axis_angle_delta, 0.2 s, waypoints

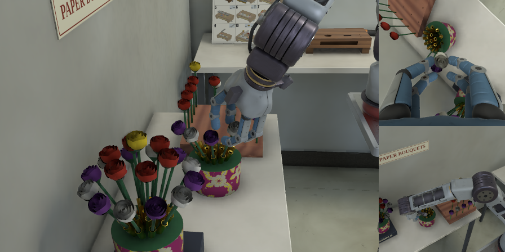R 744 424 168, 37 -35 -86, -54 67 -51, 23, tips 18 -20 147, 18 19 147, -18 18 146, -18 -17 146. Camera 705 1178 575, 14 -87 -47, -99 -13 -5

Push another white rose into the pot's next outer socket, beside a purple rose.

position: 0.3 -0.4 -0.8; rotation: 0.99 0.13 -0.04 0.5; gripper: 0.5; thumb: 0.0 1.1 -0.4; index: 0.0 -1.6 -0.6; middle: 0.0 -1.2 -0.4; ring: 0.0 1.3 -0.4
